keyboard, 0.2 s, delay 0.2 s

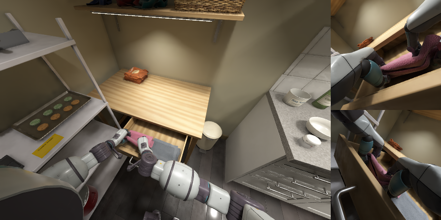R -157 767 342, -9 94 33, -23 -34 91, 8, tips 24 43 153, 31 72 154, 6 71 153. L -288 767 402, 7 94 33, -22 33 -92, 6, tips 22 -45 153, 30 -71 154, 6 -71 153. Base. Head 12 48. Camera 1506, 0 74 67, 100 0 0

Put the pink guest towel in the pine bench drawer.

R> d1 r1 w4 k1 z2 thumb -1 -16 4 index 1 11 3 middle 0 6 2 L> d2 w3 z2 thumb -2 16 4 index 1 -10 3 middle 0 -5 2
